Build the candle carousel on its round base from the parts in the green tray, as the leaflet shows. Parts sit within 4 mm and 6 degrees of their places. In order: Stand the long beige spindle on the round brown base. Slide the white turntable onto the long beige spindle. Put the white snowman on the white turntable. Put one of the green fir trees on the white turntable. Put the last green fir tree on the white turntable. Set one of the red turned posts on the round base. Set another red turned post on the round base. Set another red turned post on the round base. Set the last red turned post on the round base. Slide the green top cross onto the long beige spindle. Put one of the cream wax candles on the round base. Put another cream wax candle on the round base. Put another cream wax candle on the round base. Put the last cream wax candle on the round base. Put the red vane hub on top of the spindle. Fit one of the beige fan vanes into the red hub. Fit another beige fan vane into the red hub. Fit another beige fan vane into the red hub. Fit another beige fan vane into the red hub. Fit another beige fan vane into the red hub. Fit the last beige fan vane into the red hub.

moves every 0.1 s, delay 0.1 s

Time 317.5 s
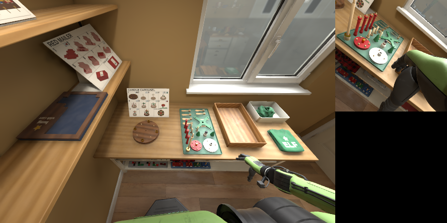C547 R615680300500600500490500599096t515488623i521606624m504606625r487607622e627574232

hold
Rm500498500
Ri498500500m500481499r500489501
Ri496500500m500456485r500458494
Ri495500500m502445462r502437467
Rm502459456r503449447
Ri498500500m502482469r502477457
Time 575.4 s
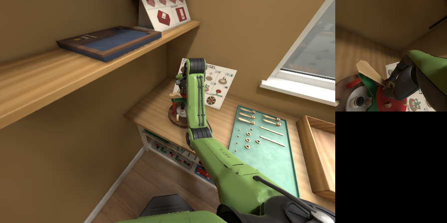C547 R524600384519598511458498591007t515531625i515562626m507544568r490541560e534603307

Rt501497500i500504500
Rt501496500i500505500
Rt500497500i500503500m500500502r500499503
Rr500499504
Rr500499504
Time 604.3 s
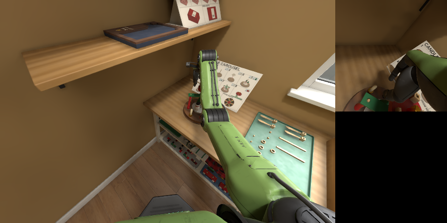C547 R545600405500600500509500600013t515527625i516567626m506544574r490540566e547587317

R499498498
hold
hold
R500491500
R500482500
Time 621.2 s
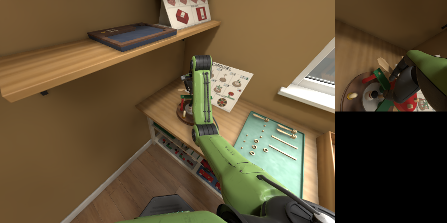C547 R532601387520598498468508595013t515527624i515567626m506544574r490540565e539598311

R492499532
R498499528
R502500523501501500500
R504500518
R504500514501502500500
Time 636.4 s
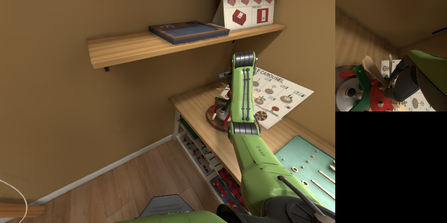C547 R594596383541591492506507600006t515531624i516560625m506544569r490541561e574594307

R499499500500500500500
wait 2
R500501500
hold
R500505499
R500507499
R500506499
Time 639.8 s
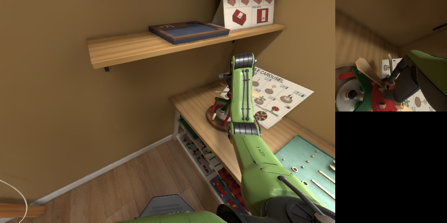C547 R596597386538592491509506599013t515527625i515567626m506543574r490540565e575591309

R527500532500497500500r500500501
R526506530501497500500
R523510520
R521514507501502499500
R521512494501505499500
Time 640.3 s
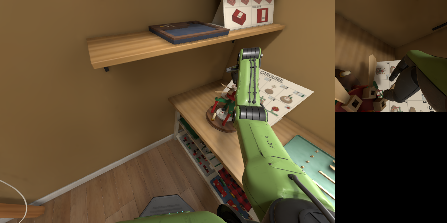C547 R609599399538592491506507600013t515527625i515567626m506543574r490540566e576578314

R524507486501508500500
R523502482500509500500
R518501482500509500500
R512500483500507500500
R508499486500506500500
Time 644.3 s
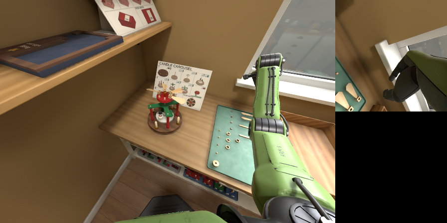C547 R631595385549586489521500598012t515528625i515567626m506543574r490540566e589585304

B518499452
B514499463
R498499500 B510499474
B506499485
R498500500
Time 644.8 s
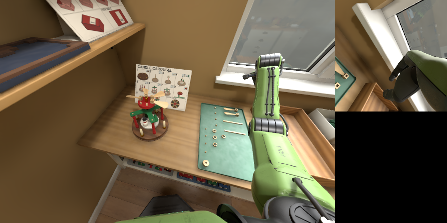C547 R631595386549587490521500598012t515528625i515567626m506543574r490540566e589585304

R499499500500500500500
hold
hold
hold
R499512501 B500500500
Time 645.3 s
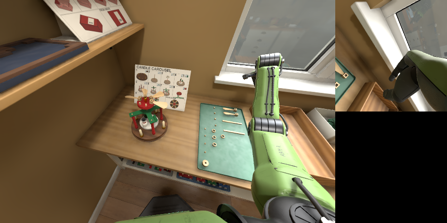C547 R631595386549587490520500598012t515528625i515567626m506543574r490540566e588585304

R498525501
R497538501
R497545502
R496549502
R496549502500498500500
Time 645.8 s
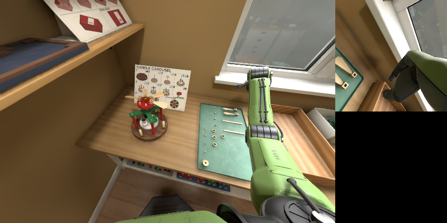C547 R630615387549587490521500598012t515528625i515567626m506543574r490540566e587594300

R497549502500497500500
R497549502500497500500
R497549501501497500500
R497546501501496500500
R498537500500497500500
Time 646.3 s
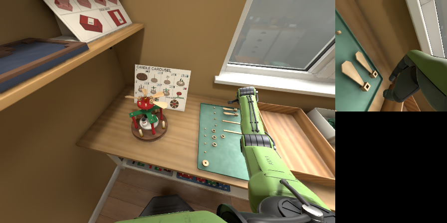C547 R628640387549587493515500599012t515528625i515567626m506543574r490540566e585602296

R499527500500497500500
R499515500
hold
hold
hold
R500507501
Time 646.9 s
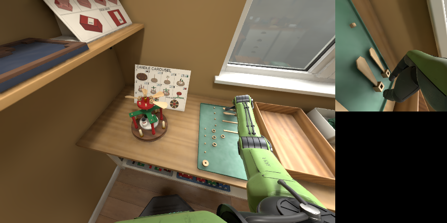C547 R628648387550587494513500599012t515528625i515567626m506543574r490540566e584603296

R501514501
R501518500500500501500
R501515500500500501500
R500509500
hold
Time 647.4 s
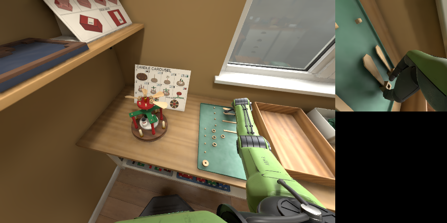C547 R629655387548587494512500599012t515528625i515567626m506543574r490540566e582603297

R499500500
Rt500505500i501494500
Rt500506500i501493500
Rt500506500i501493500
Rt500501500i501493500
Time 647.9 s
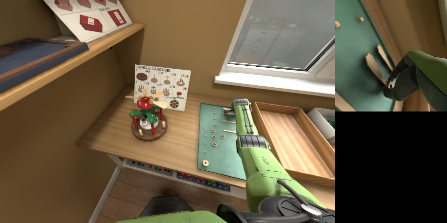C547 R628655387548587494512500599006t515531625i516562626m506543574r490540566e582603297

Rt500505498i500495498r500500499
Rt500506498i500494498m500500498r500500497
Rt500507498i500496498m500500497
Rr500500497
Rt501506499m500500497r500501498
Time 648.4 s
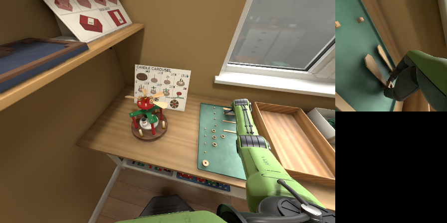C547 R628655387548587494512500599006t515531625i515560626m506544571r490540563e582603297

hold
hold
R500493500500501500500m500500498r500500499
R500485501501502500500
R499475502501503501500
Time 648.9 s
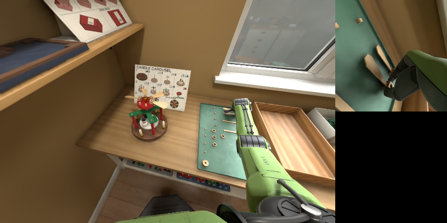C547 R628652388548587494513500599006t515531625i515561626m506544568r490541561e583603297

R498467503500504501500
R496457506500503501500
R494452509500503502500
R493450510500502502500
R492450510500501502500
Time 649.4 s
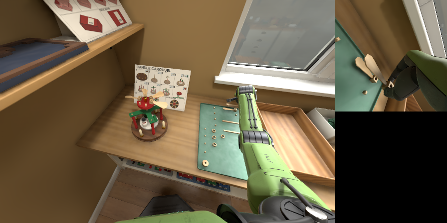C547 R626630391545589492518499598006t515531625i515561626m506544568r490541561e583596301

R492450510500500502500
R492450510500499502500
R492450510500498502500
R492451510500498502500
R493452509500497502500
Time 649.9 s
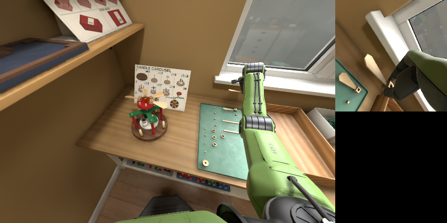C547 R622604396542591494516500599006t515531625i515561626m506544568r490541561e582583309

R493454509500496502500
R494461507500496502500
R495471505500497501500
R497485503
R499495502500499500500
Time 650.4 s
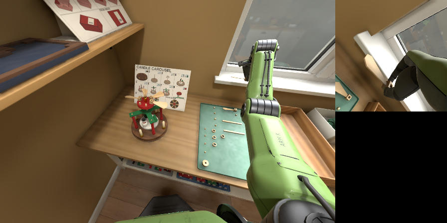C547 R619587400539592496510500599006t515531625i515561626m506544568r490541561e580570314

R500500501500500500500
hold
hold
B497500505
B492500514
B485500526
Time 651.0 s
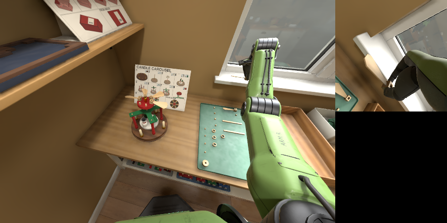C547 R619587400539592496510500599006t515531625i515561626m506544568r490541561e579570314

R498498499 B479499536
B474499546
B469499554
R499500500 B464498561
B461498569
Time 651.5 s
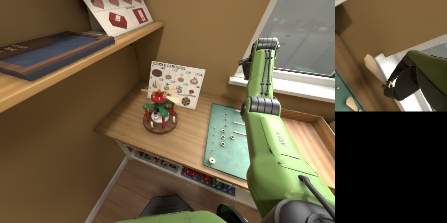C547 R619587400539592496510500600006t515531625i515561626m506544568r490541561e577570314

B458497574
R499499500500500500500 B455497578
B453496581
B453496582
B453496582
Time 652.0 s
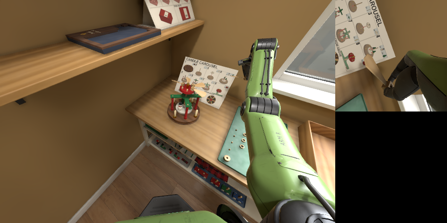C547 R618587400539592496510500600006t515531625i515561626m506544568r490541561e577570314

B454496579
B456497576
B458497572
B461497567
R500500500 B465498561
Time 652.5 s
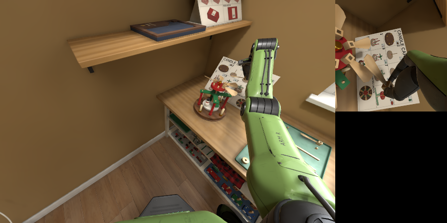C547 R618587400539592496510500600006t515531625i515561626m506544568r490541561e577570314

B470498551
R502501500 B476498542
B481499533
B487499522
R501500501 B493499512
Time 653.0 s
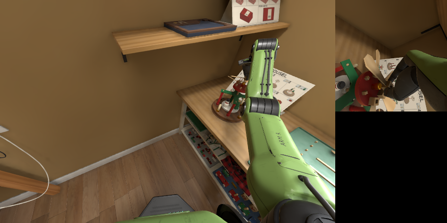C547 R619587400539592496510500600006t515531625i515561626m506544568r490541561e579570314

R502500500
hold
hold
hold
hold
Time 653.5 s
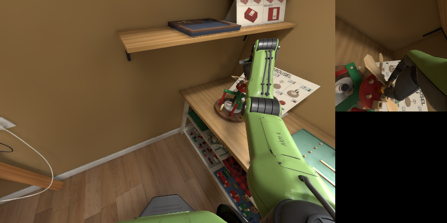C547 R619587400539592496510500599006t515531625i515561626m506544568r490541561e580570314

hold
R499500500500500500500
hold
hold
hold
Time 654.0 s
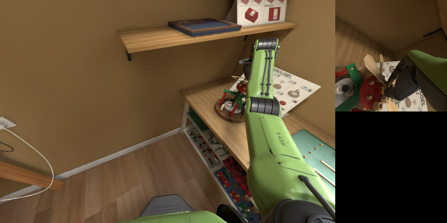C547 R619587400539592496510500599006t515531625i515561626m506544568r490541561e580570314

R496508504 B500500500
R493517508500499501500
R493522508
R497519505500500501500
R499512502
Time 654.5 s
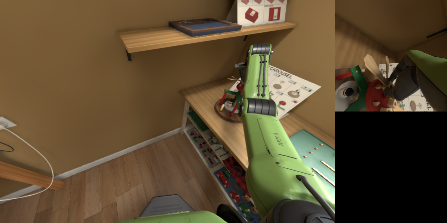C547 R617594402538592496509500600006t515531625i515561626m506544568r490541561e578572314

hold
R499500500500500500500
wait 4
R500501500
R500504500
R500507499
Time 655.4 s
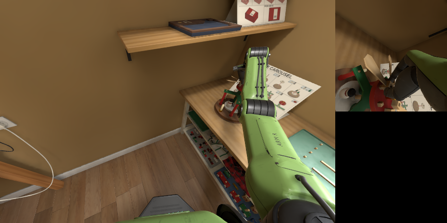C547 R617596403538592496510500600006t515531625i515561626m506544568r490541561e578573314

hold
R499502500
R499500500
hold
hold
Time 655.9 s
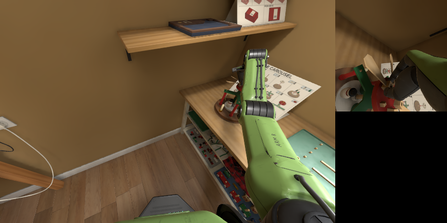C547 R616598403538592496510501600006t515531625i515561626m506544568r490541561e578574314

R501503500501502501500
R501506501502503502500
hold
R500501500501501501500
hold
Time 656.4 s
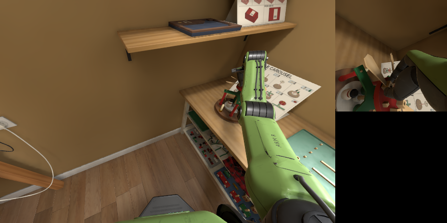C547 R617599403536593496513499599006t515531625i515561626m506544568r490541561e578575314

hold
R500500500500500500500
Rt500504499i501496499
Rt500501500i500499500
Rt500499500i500501500
